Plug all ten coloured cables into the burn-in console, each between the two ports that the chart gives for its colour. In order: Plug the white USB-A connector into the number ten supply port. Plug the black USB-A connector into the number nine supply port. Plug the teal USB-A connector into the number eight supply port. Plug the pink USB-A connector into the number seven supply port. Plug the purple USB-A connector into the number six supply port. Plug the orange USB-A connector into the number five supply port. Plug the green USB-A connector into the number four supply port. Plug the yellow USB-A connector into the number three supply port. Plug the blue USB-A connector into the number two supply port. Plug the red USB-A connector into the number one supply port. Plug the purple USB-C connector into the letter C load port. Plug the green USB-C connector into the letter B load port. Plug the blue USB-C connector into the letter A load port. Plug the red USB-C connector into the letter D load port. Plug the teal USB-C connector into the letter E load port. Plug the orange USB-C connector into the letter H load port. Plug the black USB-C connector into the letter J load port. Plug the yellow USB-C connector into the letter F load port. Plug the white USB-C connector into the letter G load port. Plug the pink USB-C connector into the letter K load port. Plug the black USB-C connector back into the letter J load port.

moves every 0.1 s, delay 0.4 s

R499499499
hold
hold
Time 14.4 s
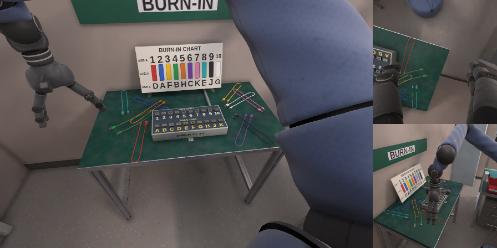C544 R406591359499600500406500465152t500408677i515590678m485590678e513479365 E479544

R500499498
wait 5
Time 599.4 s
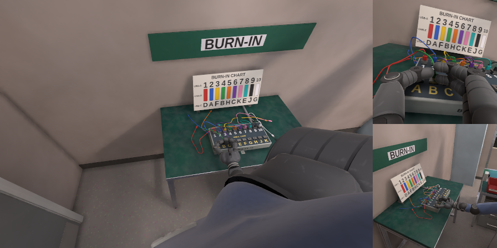C550 R558716398488514598599490513000t500487659i515506658m485512661e601668215 E465550

hold
Rt500507496
Rt500506496i500499500m500493496
Rt500501498i500505501m500498498
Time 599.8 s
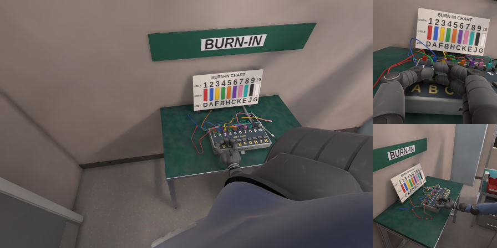C550 R559716398488513598599493513000t500487659i515506658m485512661e601668215 E465550

Rt500496499i500509501m500503498
Rt500495500i500510502m500505499
Rt500494500i500507501m500506499
Rt500497500m500505500
Rt500499500m500502500
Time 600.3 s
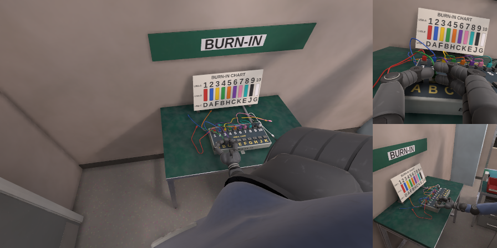C550 R559716398488513598599493513001t500486659i515508659m485512661e601668215 E465550

hold
Rm500499500
hold
hold
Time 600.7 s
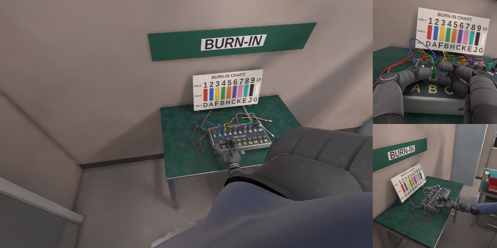C550 R559716398488513598599493513014t500481659i515517660m485518660e601668215 E465550

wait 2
R500496499
R500491499499500500500
R500486500494503499500
R498484502489506498500
R495489502488507498500
R492495503489506498500
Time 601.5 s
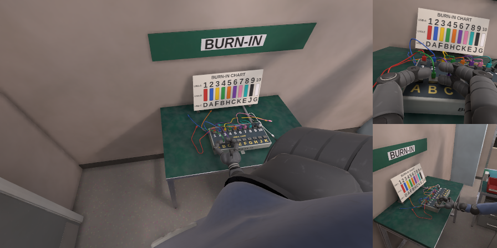C550 R559715398488513598599493513013t500481659i515517660m485517660e601667214 E465550

R492499503
R493500503
R496500502
hold
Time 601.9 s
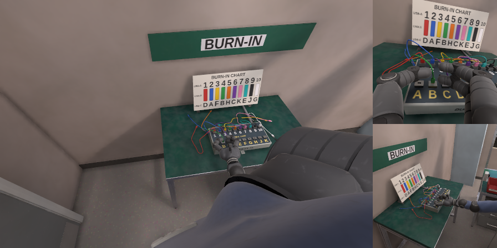C550 R558711399497529596600492506013t500481659i515517660m485517660e597669214 E465550

hold
hold
hold
hold
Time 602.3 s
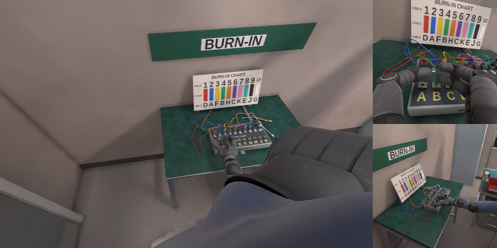C550 R556711400498530595600492505013t500481659i515517660m485517660e595671215 E465550

R498500499499500500500
R497500499
R497500499
R498501499
R499501499
R500501500
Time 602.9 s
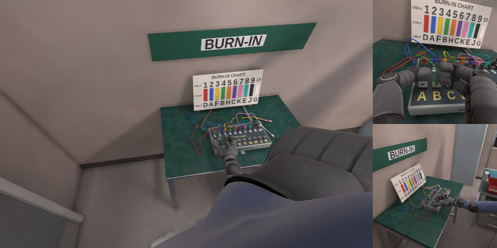C550 R556712400498531595600492505013t500481659i515517660m485517660e595671215 E465550

R500501499
R500501498m500500501
hold
R500501498
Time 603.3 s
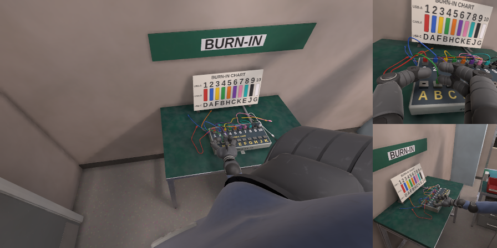C550 R556712400498531595600492505013t500481659i515517660m485517660e594671215 E465550

hold
hold
hold
hold
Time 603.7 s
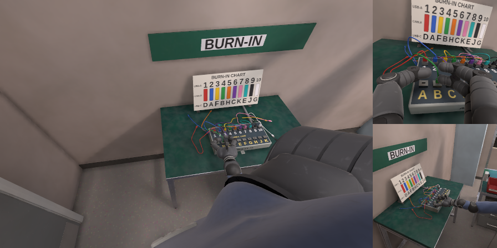C550 R556712399498531595600492505013t500481659i515517660m485517660e595671214 E465550

R499502500
R499503500
hold
R500504499
R500505500
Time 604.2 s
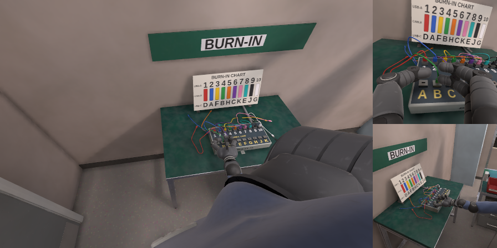C550 R556712399498531595600492505013t500481659i515517660m485517660e595671214 E465550

hold
R499506499
hold
R499506499
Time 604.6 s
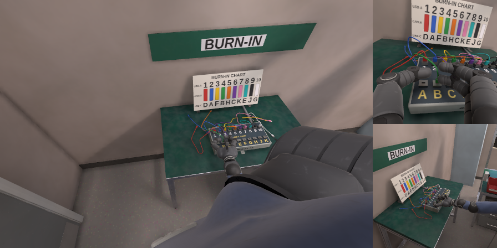C550 R556713400498531595600492505013t500481659i515517660m485517660e595671215 E465550

hold
Rm500501502
hold
hold
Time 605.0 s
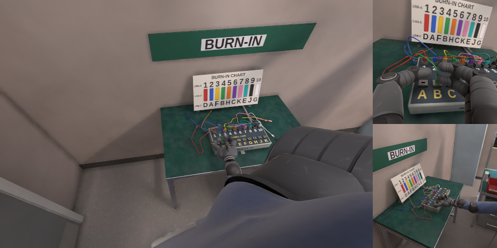C550 R556713400498531595600492505013t500481659i515517660m485516659e595671215 E465550

R500502499m500502502
R500499499
R501496499
R502493498
R501493498m500499500
Rm500499499
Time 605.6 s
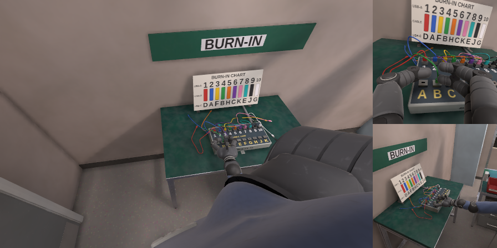C550 R556713399498531595600492505013t500481659i515517660m485517660e595671215 E465550

hold
hold
R499495496t500499500i500502500m500501500e503498499
R500489491e505495494
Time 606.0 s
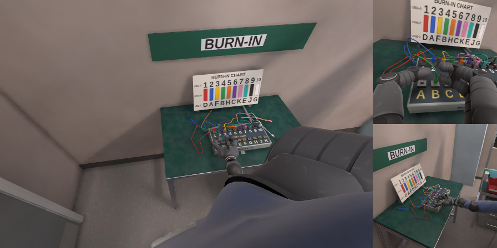C550 R557711399498531595600492505014t500481659i515517660m485518661e595670214 E465550

R500479483501500499500e508490486
R500470478502498497500e512485481
R496462480503495494500e518483483
R491458489504492491500
R482461511508488486500
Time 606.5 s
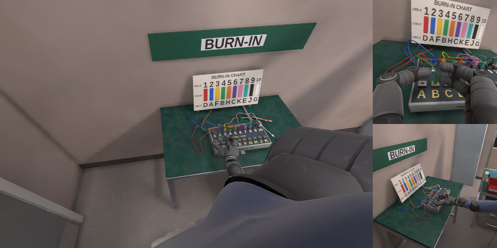C550 R557708396498531595600492505015t500480659i515518660m485518660e597668210 E465550

R474467532511484480500
R469474546514482473500
R468480550516482468500e534506568
R468485550516483463500
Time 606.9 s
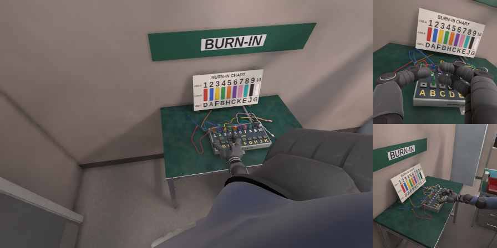C550 R554691390493527596597481513016t500480659i515519660m485518661e605662209 E465550

R469489548514486459500
R470493544511490456500
R471495541507494454500
R473496538502496454500e498506567
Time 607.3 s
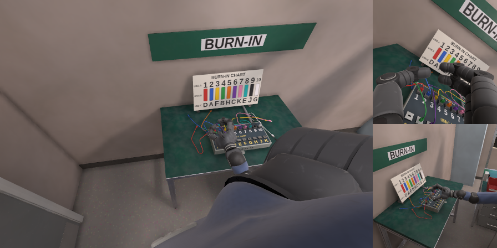C550 R541681409476513596574439527016t500480659i515519660m485518661e618666235 E465550

R475498535497498455500e491507567
R478499531492499459500e485506565
R480499527489499463500e480505565
R481500524487498467500e479502566
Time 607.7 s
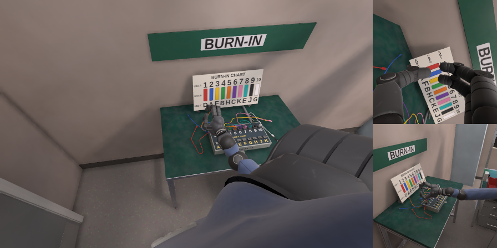C550 R529679428473518595517404522016t500480659i515519660m485518661e619669263 E465550

R482504522484497470500e481497568
R483506521482496473500e483490570
R485508521480495474500e476492562
R486511521477492475500e450509540
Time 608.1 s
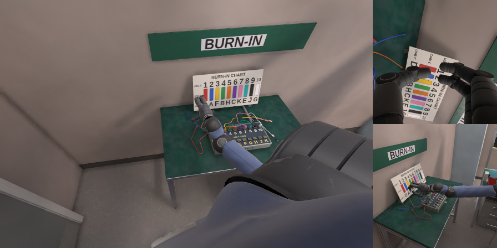C550 R520680442488540591460414532016t500480659i515519660m485518661e612671290 E465550

R485515520474490477500
R486517516475489482500
R489517511478488488500
R492517509480488491500
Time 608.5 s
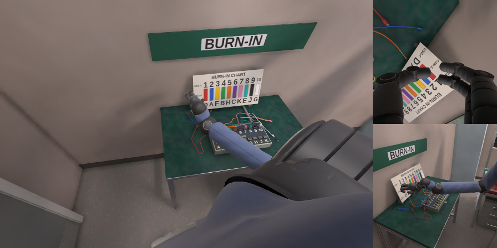C550 R515684451503564577429448547016t500480659i515519660m485518661e602668317 E465550

R493518509480488492500
R495523511479485493500
R494530511477481496500
R494535510476478498500
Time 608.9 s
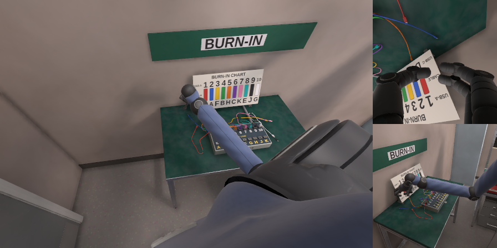C550 R511693457510585552412484544016t500480659i515519660m485518661e569677320 E465550

R495542509478474501500
R497547507480473504500
R498543503487479505500
R499533501494487503500
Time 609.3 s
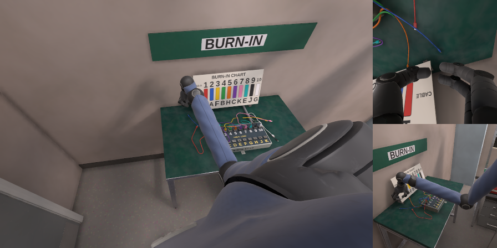C550 R508705462508597524403502522016t500480659i515519660m485518661e540676328 E465550

R500522499498494501500
R500512499
R500504499
R500500499
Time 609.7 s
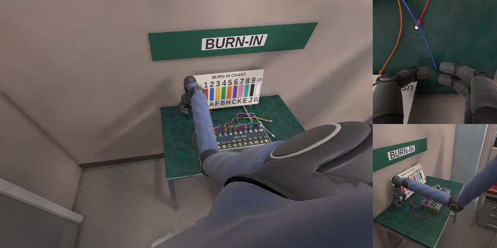C550 R507725463498600500401498487016t500480659i515519660m485518661e528670335 E465550

hold
hold
hold
hold
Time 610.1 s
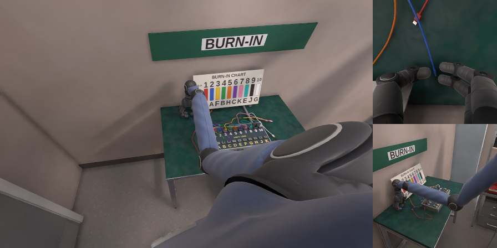C550 R507730464498600499401498484016t500480659i515519660m485518661e529670336 E465550

R501497498
hold
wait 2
R500499499500501500500
R500501499
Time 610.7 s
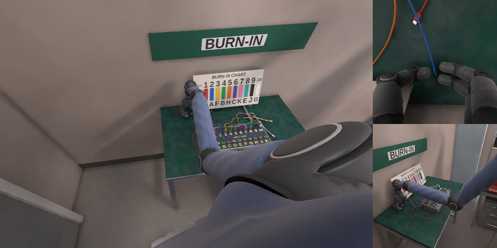C550 R507730464498600499401498485016t500480659i515519660m485518661e529670336 E465550

R499503499500501500500
R499504499500501500500
R499504499500502500500
R500503499
R500503499
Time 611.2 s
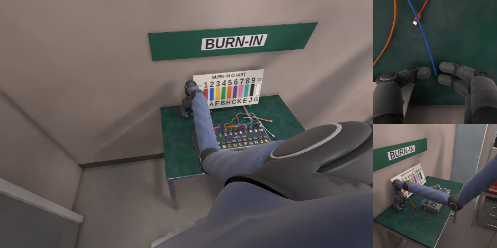C550 R507731464498600499401497486016t500480659i515519660m485518661e529670336 E465550

R500502499
R500502499
R500502499
R500503499
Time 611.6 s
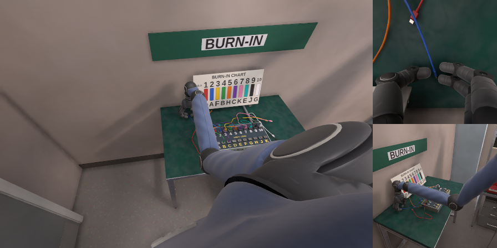C550 R507734464498600499401497488016t500480659i515519660m485518661e529670336 E465550

R500502499
R500498498
Rm500501500
R499498499
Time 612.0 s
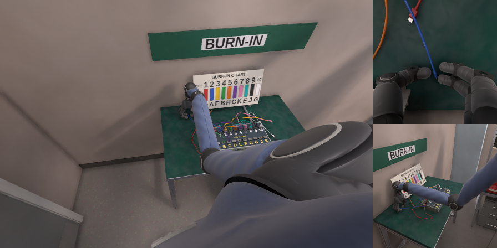C550 R507735464498600499401497488016t500480659i515519660m485518661e530670336 E465550

hold
hold
hold
R500498499
